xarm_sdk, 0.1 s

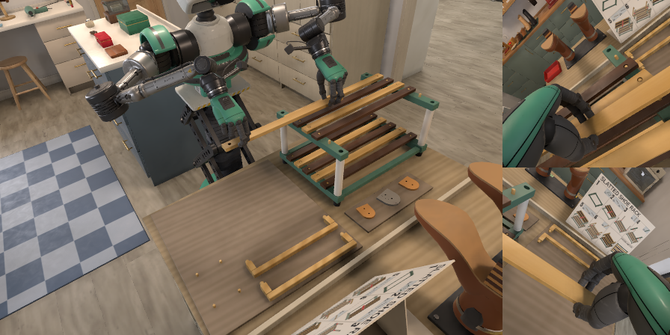R 523 -174 270, 0 0 -100, 100 -1 0, 23, tips 15 27 125, 24 65 125, 7 65 126, -10 42 56, -22 41 51. L 529 162 270, 1 0 -100, -100 2 -1, 23, tips 15 -28 124, 24 -66 125, 7 -66 125, -10 -43 56, -22 -42 50. Base. Camera 1251 -521 839, -68 35 -65, 53 84 -11
right.set_servo_cartesian([522.8, -174.0, 270.5, 179.9, -0.1, 89.4])
right.set_gripper_position(201)
right.move_thumb(15.4, 26.9, 124.5)
right.move_index(23.7, 64.7, 125.5)
right.move_middle(6.9, 64.6, 125.5)
right.move_ring(-9.9, 42.2, 56.2)
right.move_little(-21.7, 41.5, 51.1)
left.set_servo_cartesian([528.7, 162.2, 269.9, -179.5, 0.1, -91.0])
left.set_gripper_position(203)
left.move_thumb(14.8, -27.9, 123.9)
left.move_index(23.8, -65.7, 125.4)
left.move_middle(6.5, -66.0, 125.1)
left.move_ring(-10.3, -43.1, 55.5)
left.move_little(-22.1, -42.1, 50.5)
base.move(0.0, 0.0, 0.0)

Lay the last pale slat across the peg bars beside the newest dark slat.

right.set_servo_cartesian([549.2, -125.0, 270.1, 179.6, -0.2, 89.5])
right.set_gripper_position(71)
right.move_thumb(16.9, 45.9, 118.7)
right.move_index(22.2, 54.6, 122.5)
right.move_middle(6.3, 55.7, 122.3)
right.move_ring(-10.0, 42.4, 55.9)
right.move_little(-20.9, 40.6, 51.7)
left.set_servo_cartesian([554.1, 212.2, 269.5, -179.4, 0.2, -90.9])
left.set_gripper_position(74)
left.move_thumb(15.9, -43.7, 119.2)
left.move_index(22.6, -56.9, 123.1)
left.move_middle(6.0, -58.0, 122.2)
left.move_ring(-10.5, -43.4, 55.5)
left.move_little(-21.4, -41.2, 50.9)
base.move(0.0, 0.1, 0.0)
